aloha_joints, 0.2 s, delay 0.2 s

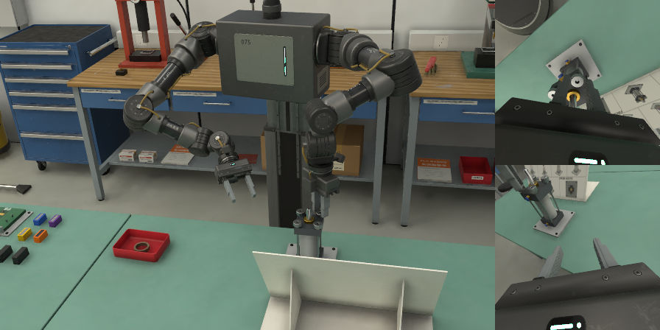R joints 65 18 -124 116 32 -55 -116, 453 53 128, 60 63 -50, 72 -69 0, 58. L joints 100 42 -118 102 -68 2 -65, 512 329 171, 0 0 -100, 57 82 1, 29. Torso joints 802. Camera 1760 751 1018, -79 -41 -47, -43 90 -6
[1.741, 0.733, -2.054, 1.788, -1.186, 0.039, -1.142, 0.27, 1.142, 0.315, -2.172, 2.022, 0.551, -0.954, -2.029, 0.53, 0.802]

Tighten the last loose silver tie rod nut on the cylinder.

[1.741, 0.732, -2.055, 1.787, -1.185, 0.040, -1.143, 0.00, 1.142, 0.314, -2.172, 2.022, 0.550, -0.954, -2.029, 0.53, 0.802]
